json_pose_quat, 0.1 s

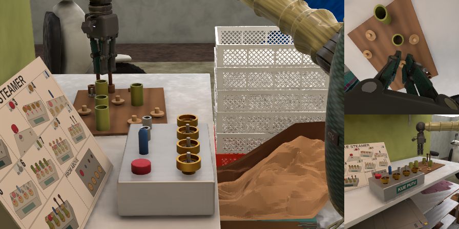R 681 -449 145, -1 1 -100, 63 -78 -1, 14. Camera 732 1112 581, -14 -92 -35, -99 16 -2
{"arm": {"position": [0.681, -0.449, 0.145], "rotation": [0.004, -0.943, -0.332, 0.004], "gripper": 0.014}}

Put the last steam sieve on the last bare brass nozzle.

{"arm": {"position": [0.704, -0.511, 0.145], "rotation": [-0.002, -0.913, -0.409, 0.004]}}
